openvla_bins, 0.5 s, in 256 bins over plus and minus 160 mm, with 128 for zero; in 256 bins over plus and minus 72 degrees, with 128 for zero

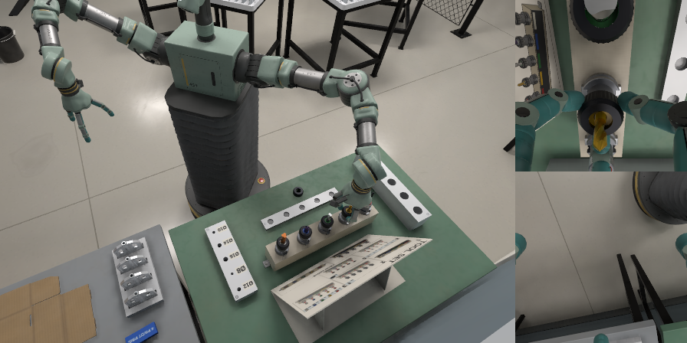R -630 -182 1131, -1 59 81, 95 26 -19, 142, tips 0 -82 147, 71 41 147, -71 41 147. L 312 136 1032, -1 60 80, -83 -45 33, 36, tips 0 26 146, 23 -13 146, -22 -13 146. Base. Camera 1044, 1 -59 -80

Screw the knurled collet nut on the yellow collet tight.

128 128 128 128 128 128 255 128 128 128 128 128 128 128 128 128 128 128 128 129 92 80 79 128 133 129 134 124 129 122 125 129 128 128 128
